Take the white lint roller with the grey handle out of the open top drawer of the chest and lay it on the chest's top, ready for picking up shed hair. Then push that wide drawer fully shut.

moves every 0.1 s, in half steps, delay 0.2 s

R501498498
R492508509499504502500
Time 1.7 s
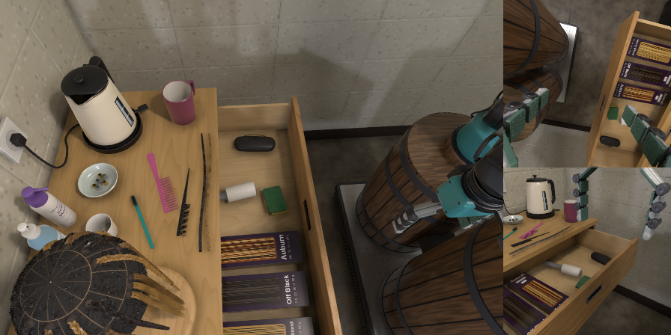C560 R586642302500600500400500492116

R475522524497510503495
R458534541496518502500
R442544554495524503489
R433550564495528506500
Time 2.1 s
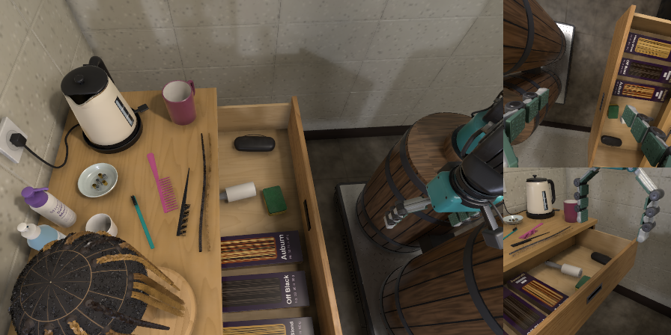C560 R581647307499600498400499500115

R432550569495528506490
R431546570495526506500
R430544572496526507493
R431544573496528507500
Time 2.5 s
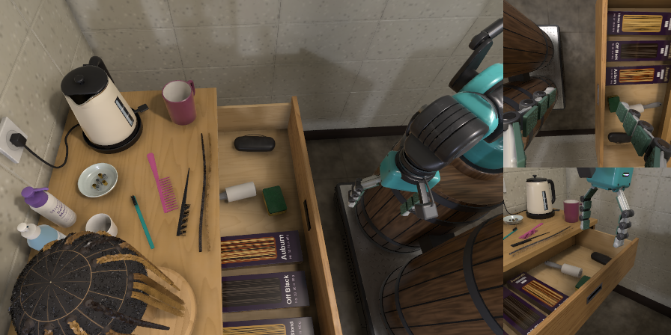C560 R568657320495600494402497518099

R433544571495528506493
R433544571495526506500
R431546570496526507493
R432550569496528507500
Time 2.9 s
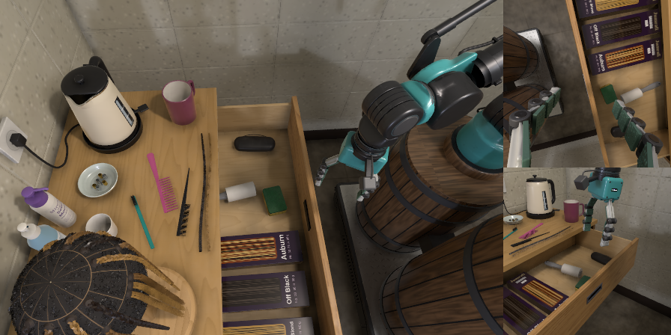C560 R553667336490599491408494538087

R432552566495528506495
R433556561495528506500
R433562559495530506500
R435568553493530505500
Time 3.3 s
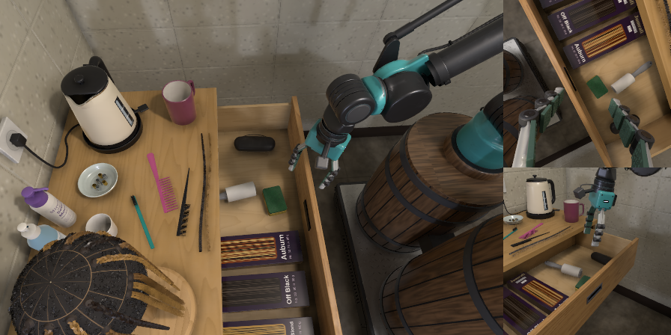C560 R535681352483598489420493559077

R438572547492530504500
R440576541493530505500
R442582538493530505500
R446586530492530504500
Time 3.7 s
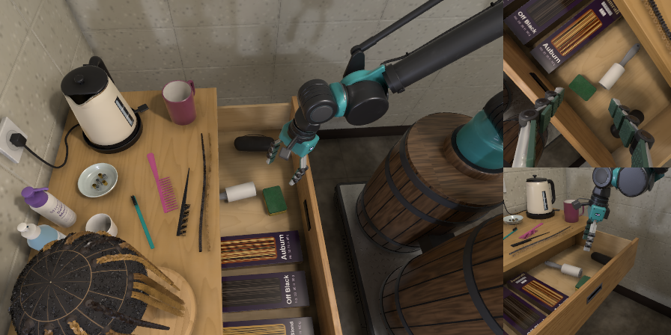C560 R523695362479597488433495574077

R447588526490530502500
R452588520492528504500
R456588518492524504500
R467574512493520502500
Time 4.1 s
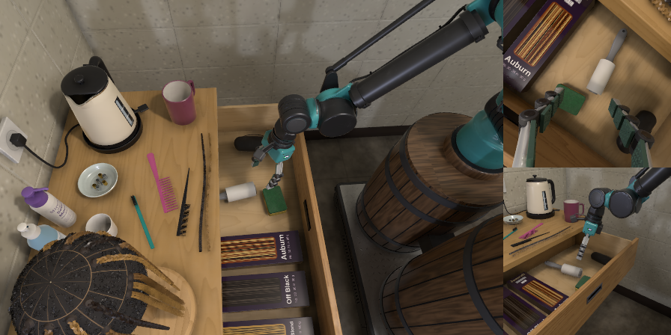C560 R509717369473595487454499589077

R476554506496514502500
R487528503499508502500
R497508500
R503498500
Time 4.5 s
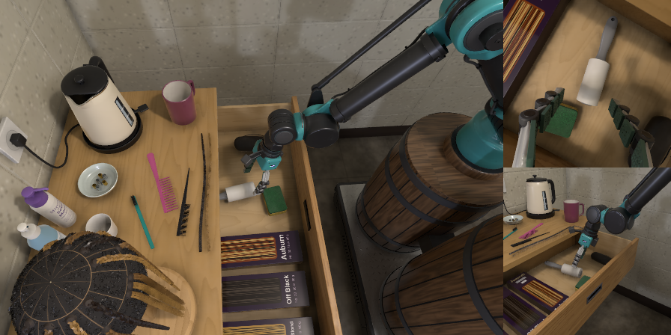C560 R503730371470594486464502593077

hold
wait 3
R501494498
hold
hold
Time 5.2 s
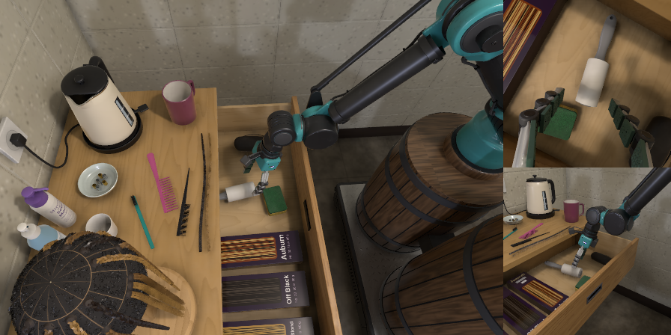C560 R503730371470594487464502593077

R501500498
R494518501497504500500
R489538501497510500500
R486552501497512500500
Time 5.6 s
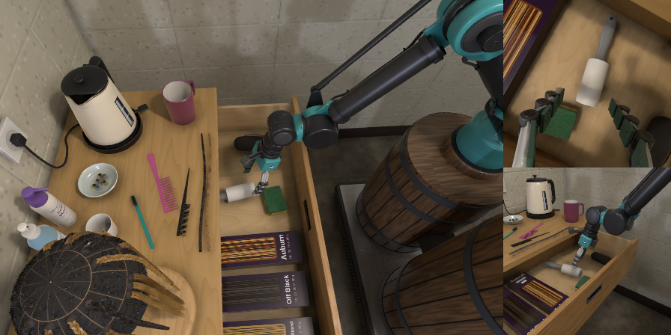C560 R503731371470594486465502594077

R487554500497510500500
R490546502497506500500
R493536499499504502500
R496526499
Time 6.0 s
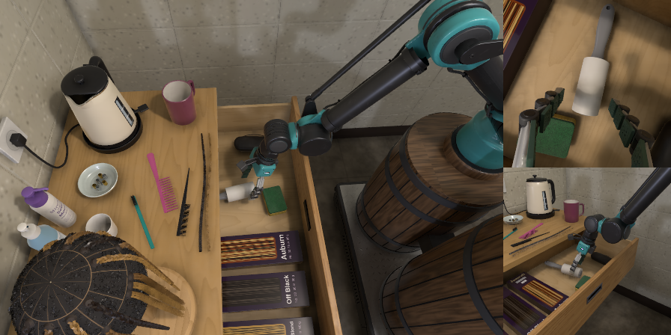C560 R500742371469594486472505596077

R498518499
R500508500
hold
hold
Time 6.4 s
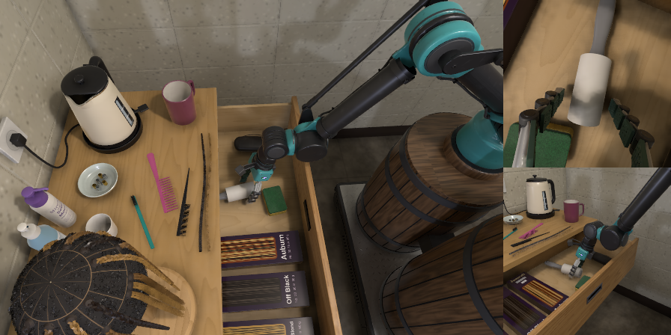C560 R499748371468594486473505596077

R501498498500500500460
R501498498500500500460
R501496498500500500460
hold
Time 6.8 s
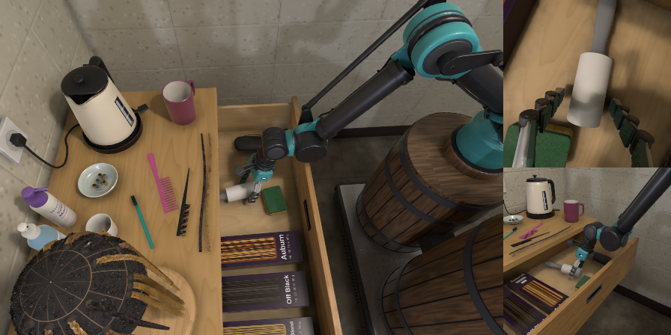C560 R499749371468594486473505596077

R500498500500500500460
R502498501500500500460
R502498501500500500490
R501498498500500500490
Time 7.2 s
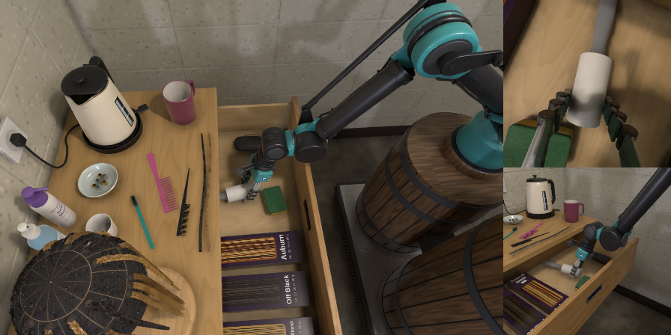C560 R499748371468594486473505596050

R502490504500498500490
R504474517500496500500
R513458529501492498500
R527446536501486498500
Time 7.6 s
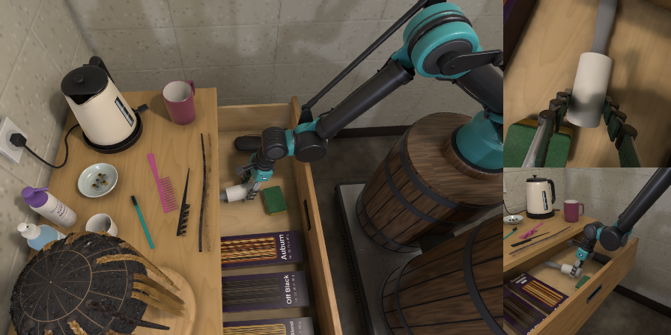C560 R499748371469594486473505596050

R545440537501484498500
R560438537501484498500
R572438532501484498500
R578438528501484498500
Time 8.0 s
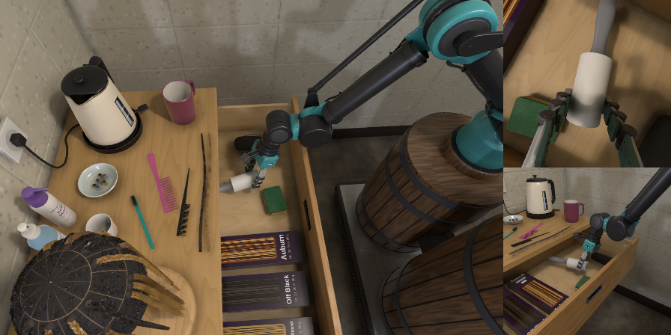C560 R504738379471594484464505593050

R576434522501484498500
R568428518500486500500
R555418515497490503500
R535408511498492506500
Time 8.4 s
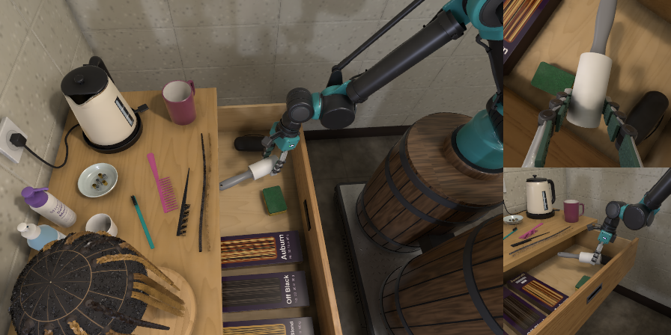C560 R520724385474595482453504588050

R509408508498496506500
R483414504496500507500
R467430502498502506500
R467452499499504504500
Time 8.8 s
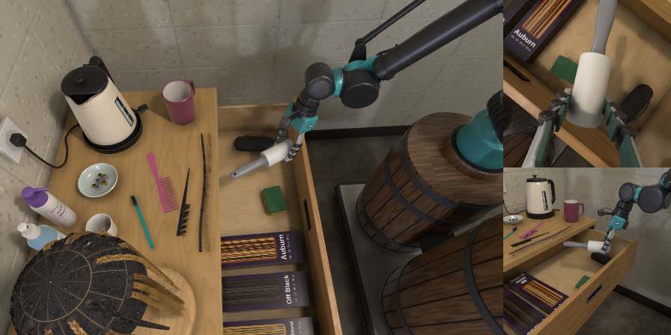C560 R528705388473594479448504585050

R476474498
hold
hold
hold
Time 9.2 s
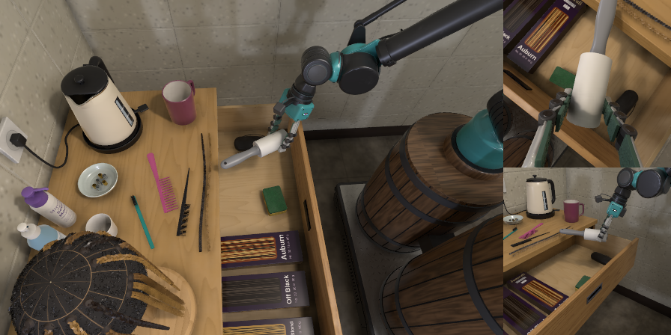C560 R522695388470593478449504586050

hold
R480486499500502503500
R454474498500504503500
R427470497499508502500
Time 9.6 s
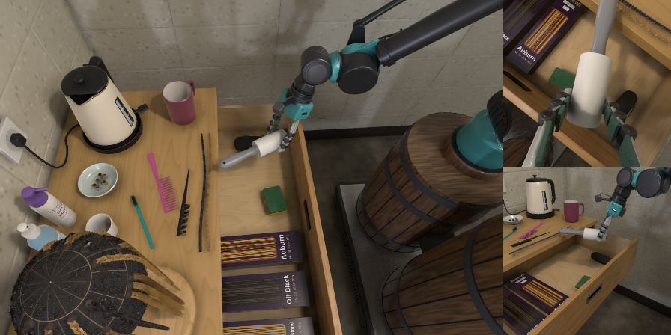C560 R522695388470593478449504586050

R410472495500510503500
R400476495502512501500
R397480495502514501500
R394484495502512501500
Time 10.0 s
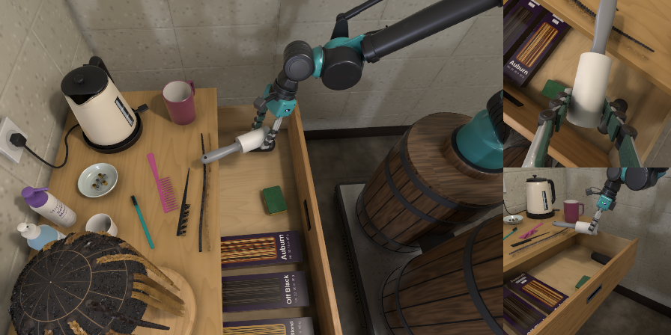C560 R507690387468593480454503588050

R394486495502512501500
R400488495503512500500
R407490496503512503500
R427492497503510503500
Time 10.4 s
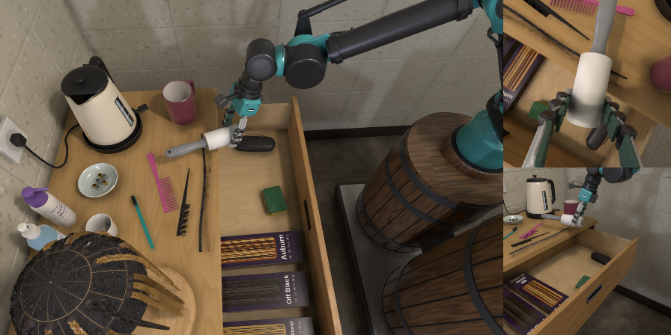C560 R483687387468593484462503593050

R453494497
R477496499500502503500
hold
hold
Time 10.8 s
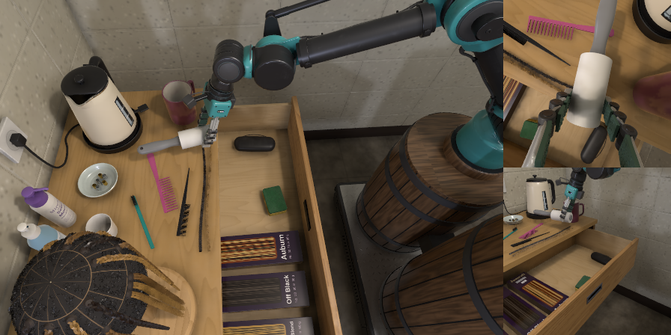C560 R467686386467594488468501595050

hold
R478498498501504498500
R454504496501506498500
R439516496501506498500
